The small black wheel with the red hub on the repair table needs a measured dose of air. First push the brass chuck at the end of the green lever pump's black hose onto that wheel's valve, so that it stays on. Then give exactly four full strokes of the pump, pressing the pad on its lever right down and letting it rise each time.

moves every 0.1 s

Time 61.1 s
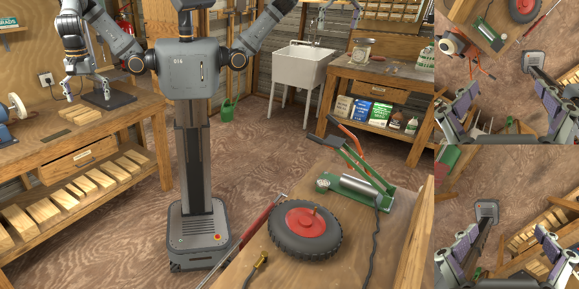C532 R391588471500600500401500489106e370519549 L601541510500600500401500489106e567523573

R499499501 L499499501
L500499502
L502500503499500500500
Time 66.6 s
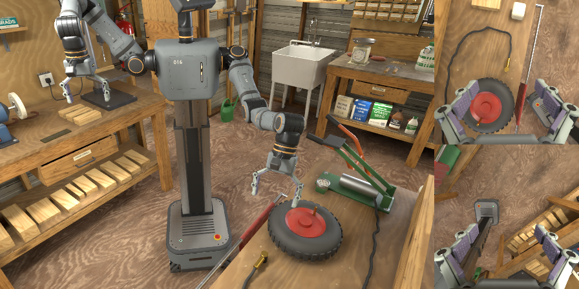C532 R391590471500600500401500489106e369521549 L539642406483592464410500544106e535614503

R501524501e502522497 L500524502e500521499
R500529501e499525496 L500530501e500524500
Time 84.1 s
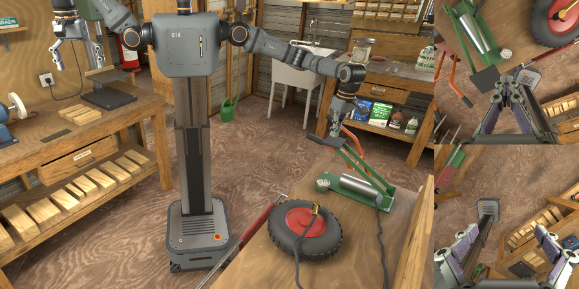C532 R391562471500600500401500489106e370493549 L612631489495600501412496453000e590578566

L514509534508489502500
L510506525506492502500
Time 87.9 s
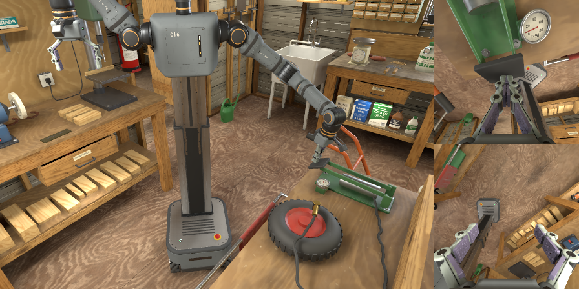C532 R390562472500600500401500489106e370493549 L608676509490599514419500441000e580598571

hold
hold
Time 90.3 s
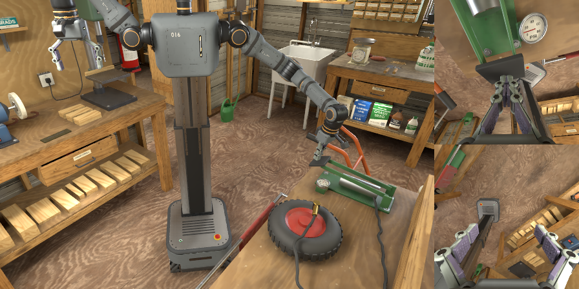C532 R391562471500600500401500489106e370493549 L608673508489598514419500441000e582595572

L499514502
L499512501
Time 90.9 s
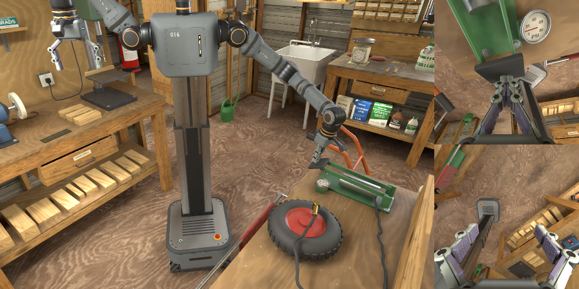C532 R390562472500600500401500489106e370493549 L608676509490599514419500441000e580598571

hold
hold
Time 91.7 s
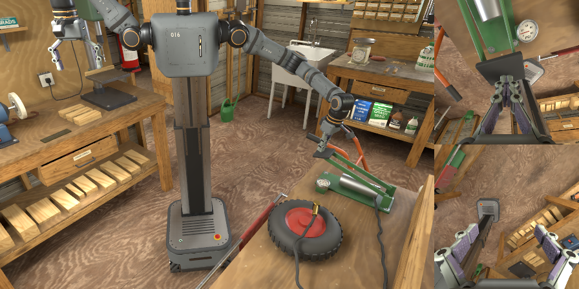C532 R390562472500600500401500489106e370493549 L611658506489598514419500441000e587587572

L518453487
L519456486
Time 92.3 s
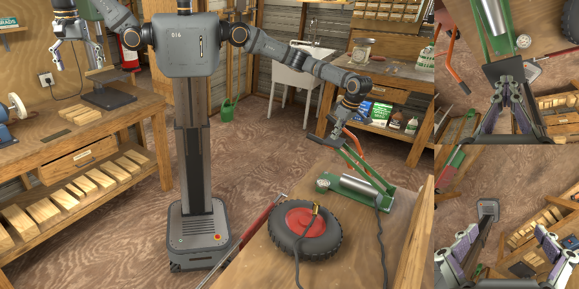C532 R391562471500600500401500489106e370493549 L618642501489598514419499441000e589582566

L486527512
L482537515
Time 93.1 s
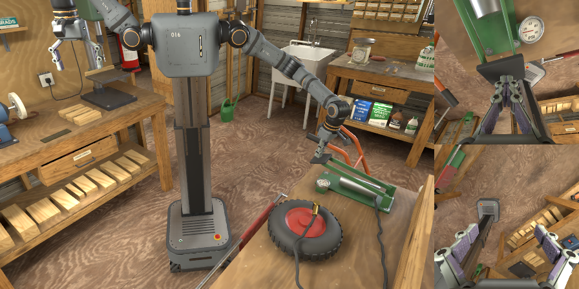C532 R391562471500600500401500489106e370493549 L609670508489598514419500441000e584592572

L497522503
L498517503
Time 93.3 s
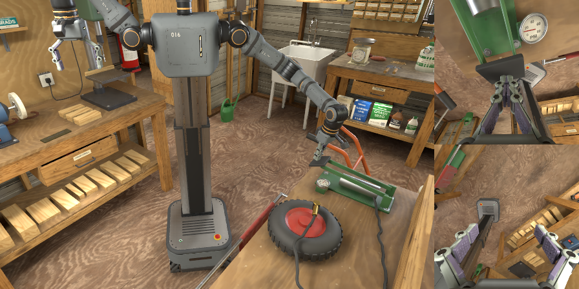C532 R391562471500600500401500489106e370493549 L608674508489598514419500441000e582595572

L499514502
L499512501
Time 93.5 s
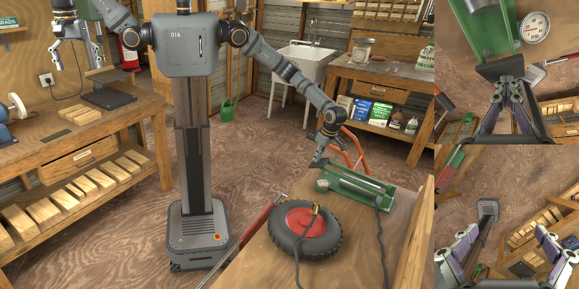C532 R391562471500600500401500489106e370493549 L608676509489598514419500441000e581597571

L500510501
L500509501
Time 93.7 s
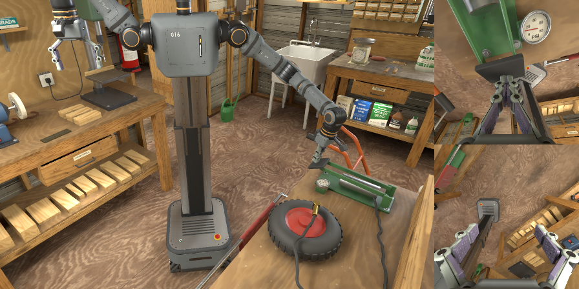C532 R390562472500600500401500489106e370493549 L608676509490598514419500441000e580597571

hold
hold
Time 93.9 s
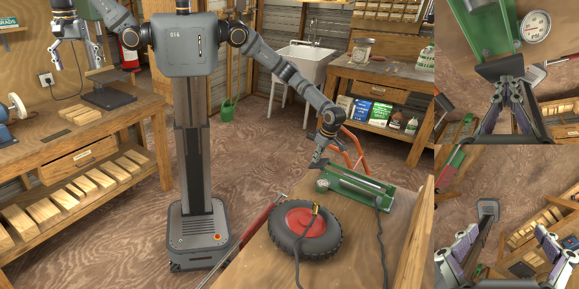C532 R390562472500600500401500489106e370492549 L608676509490599514419500441000e580598571

hold
hold
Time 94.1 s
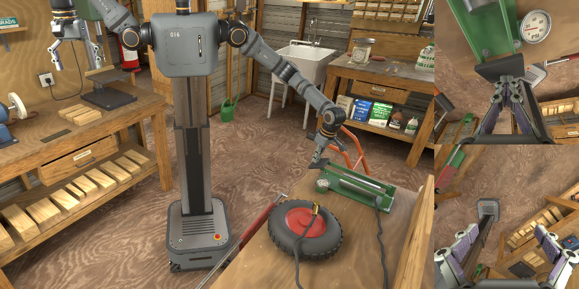C532 R390562472500600500401500489106e370493549 L608676509490598514419500441000e580598571

hold
L502497500
L504483499
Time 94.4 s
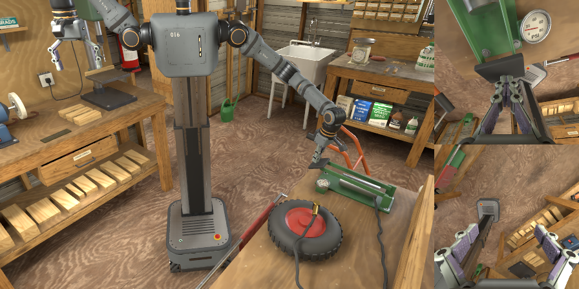C532 R390562472500600500401500489106e370493549 L608676509490598514419500441000e580597571

L507466496
L510454494
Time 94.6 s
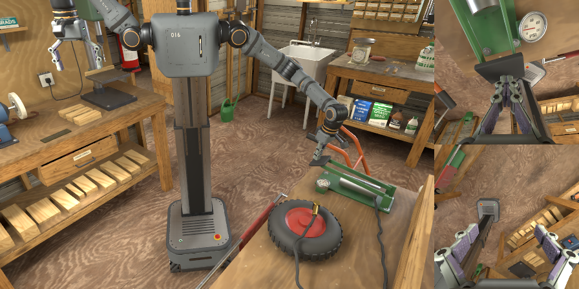C532 R391562471500600500401500489106e370493549 L608670508489598515419500441000e583593572

L513449491
L516450489
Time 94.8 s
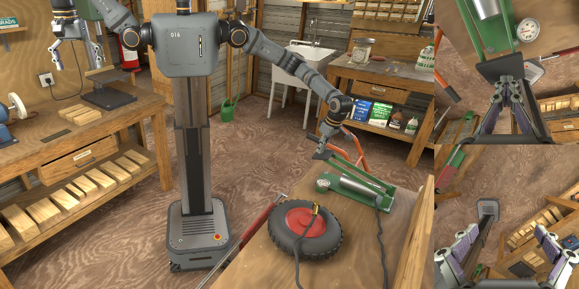C532 R390562472500600500401500489106e370493549 L610660507489598514419500441000e587587572

L518453487
L519456486
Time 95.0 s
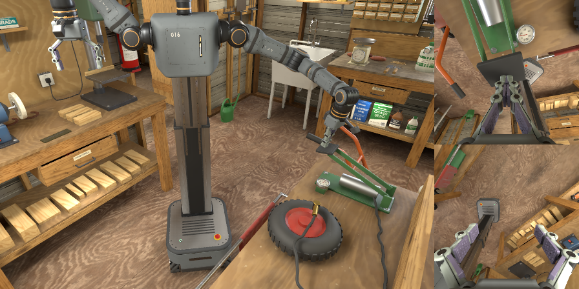C532 R391562471500600500401500489106e370493549 L613651505489598514419500441000e588583570

L518462487
L514471490
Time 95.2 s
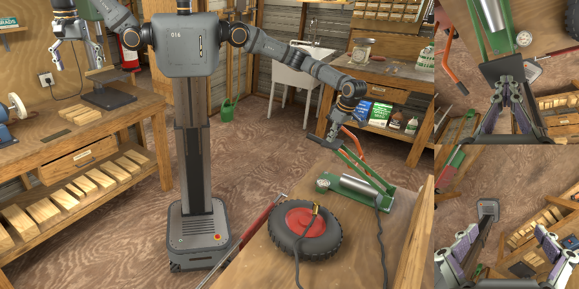C532 R391562471500600500401500489106e370493549 L617644502489598514419499441000e589582567

L505490498
L495509506
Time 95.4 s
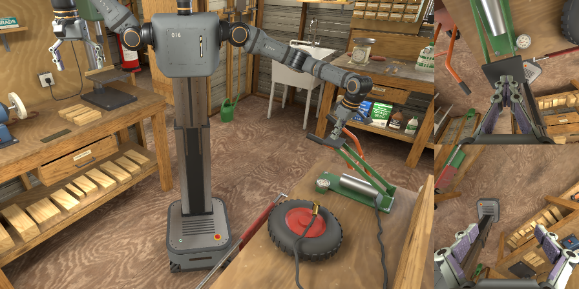C532 R391562471500600500401500489106e370493549 L618641500489598514419499441000e589582566

L486527513
L482537515
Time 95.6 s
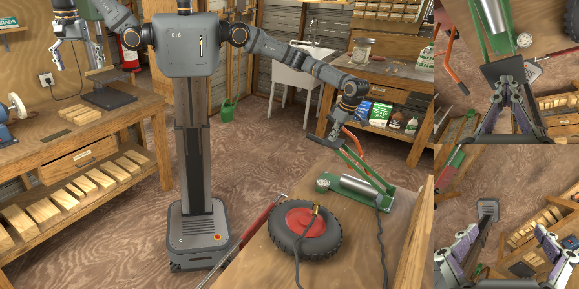C532 R391562471500600500401500489106e370493549 L616646502489598514419500441000e589582568

L482544515
L484546513
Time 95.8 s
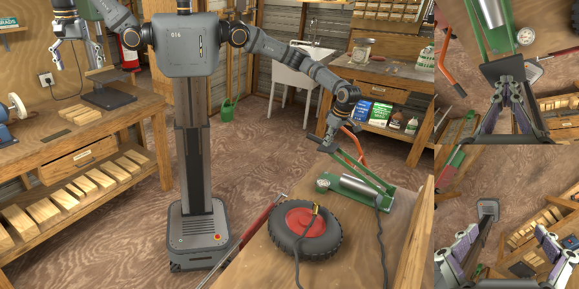C532 R391562472500600500401500489106e370493549 L613654505490598514419500441000e588583571

L488543510
L491539507
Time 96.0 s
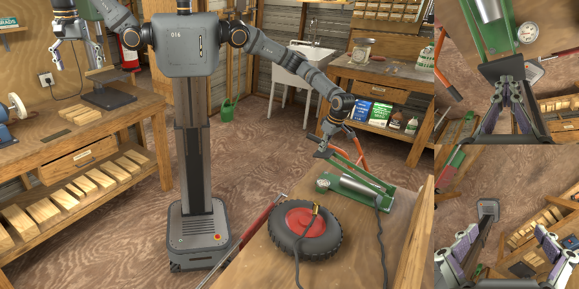C532 R391562471500600500401500489106e370493549 L611662507489598514419500441000e586588572

L493533505
L495528504
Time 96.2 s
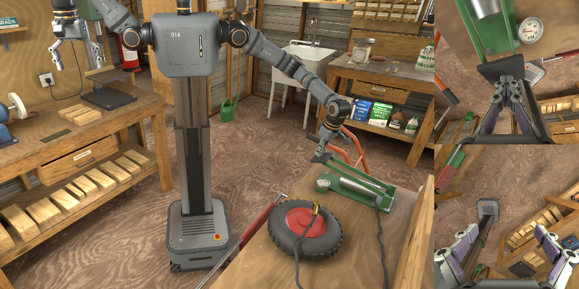C532 R391562471500600500401500489106e370493549 L609669508489598514419500441000e584592572

L497522503
L498517502
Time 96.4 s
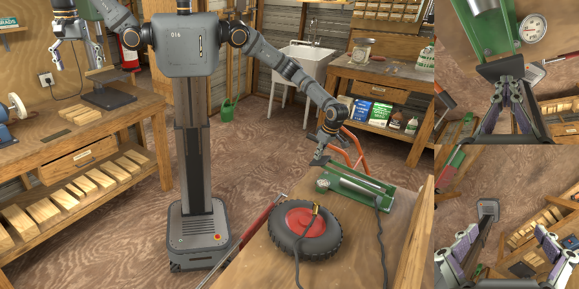C532 R391562471500600500401500489106e370493549 L609673508489598514419500441000e582595571

L499514502
L499512501
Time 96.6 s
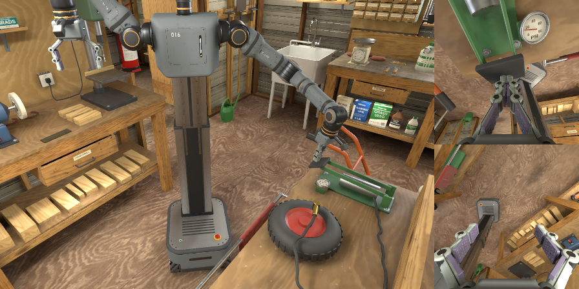C532 R391562471500600500401500489106e370493549 L608675509489598514419500441000e581597571

L500510501
L500509501
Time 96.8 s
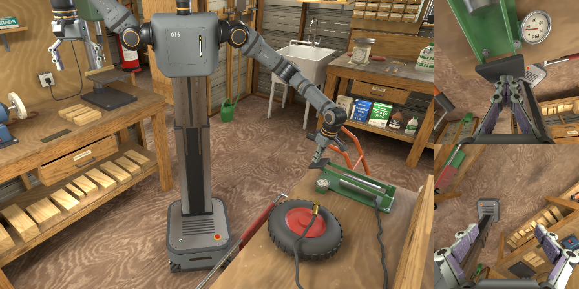C532 R390562472500600500401500489106e370493549 L608676509490598514419500441000e580597571

hold
hold
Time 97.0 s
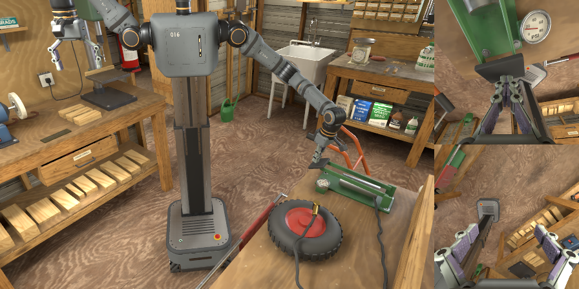C532 R390562472500600500401500489106e370492549 L608676509490599514419500441000e580598570

hold
hold
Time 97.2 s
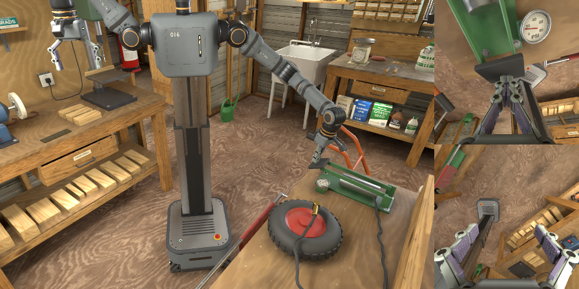C532 R390562472500600500401500489106e370493549 L608676509490599514419500441000e580598571

hold
L502497500
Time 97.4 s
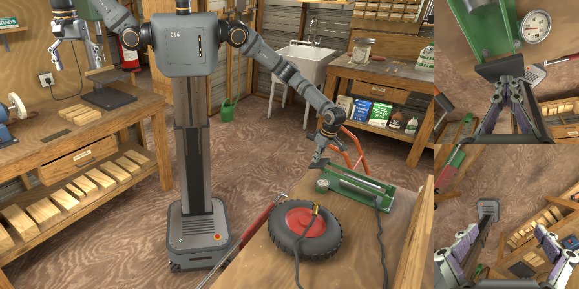C532 R390562472500600500401500489106e370493549 L608676509490598514419500441000e580598571

L504483499
L507466496
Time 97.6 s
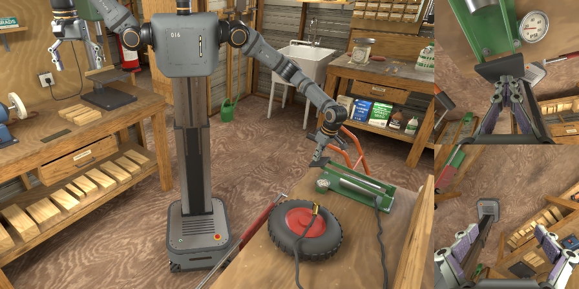C532 R391562471500600500401500489106e370493549 L608672509489598514419500441000e581596571

L510454494
L513450491
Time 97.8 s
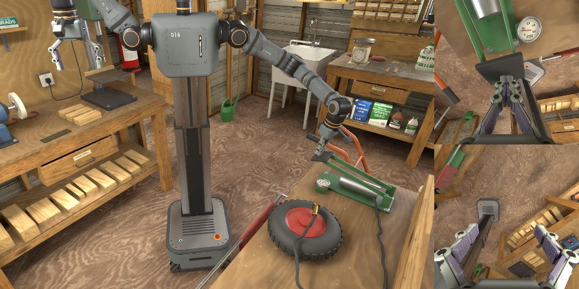C532 R390562472500600500401500489106e370493549 L610663507489598514419500441000e585590572

L516450489
L518452487
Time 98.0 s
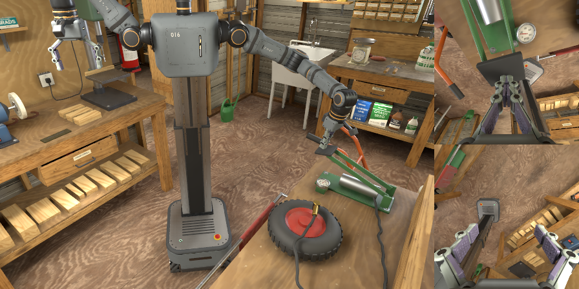C532 R390562472500600500401500489106e370493549 L612653505489598514419500441000e588585571

L518453486
L510452487
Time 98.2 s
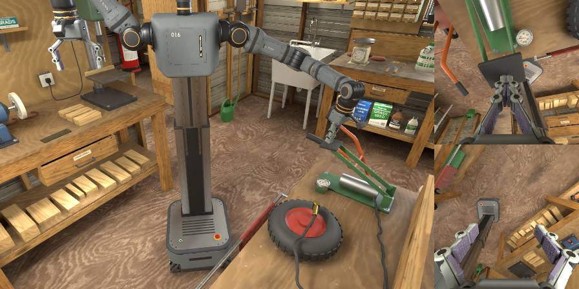C532 R391562471500600500401500489106e370493549 L616645502489598514419500441000e589582569

L499449487499500499540
L486452481496500497540
